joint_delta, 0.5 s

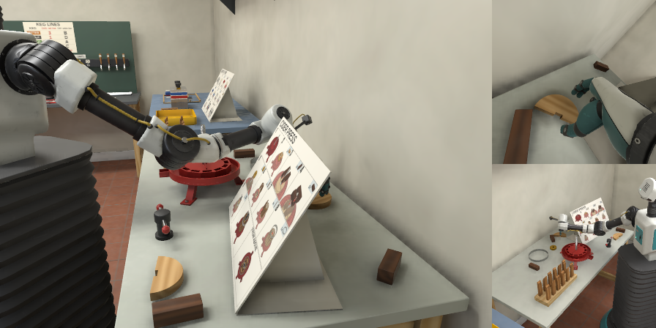R joints 37 40 56 -8 -91 97, 432 -690 55, 9 -12 -99, -46 -88 7, 71, tips 15 3 124, 23 89 125, 6 91 125, -10 40 66, -22 39 59. Torso joints 291. Base. Camera -492 -952 454, 84 43 -33, 46 -89 0

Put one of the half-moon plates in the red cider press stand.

R474507495507538509497t500501500i500500500m500498500r500500500l500500500 B500500500
